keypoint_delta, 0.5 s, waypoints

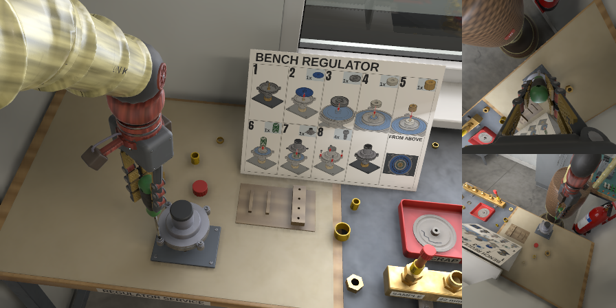R -137 695 452, -5 100 -3, -72 -1 69, 30. Camera 950, 0 79 61, 100 -1 0

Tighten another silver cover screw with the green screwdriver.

R501501492447501513554501518
